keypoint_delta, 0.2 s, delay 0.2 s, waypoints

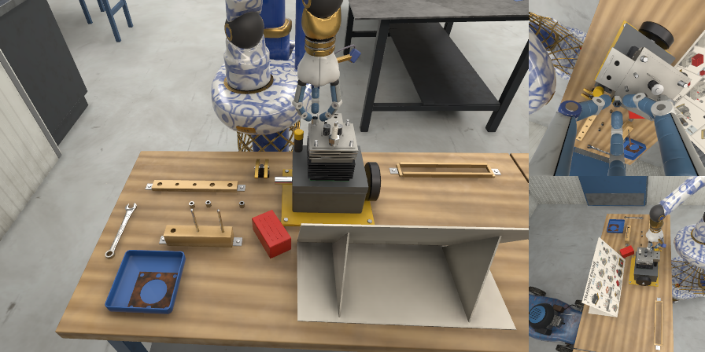R 97 464 675, 1 100 0, -6 0 -100, 20, tips 0 -18 147, 16 9 146, -16 9 146. Base. Camera 1450, -3 70 71, 100 4 0

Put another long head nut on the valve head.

R475495496502500499502500499t500500500i499499500m500500500 B500500500
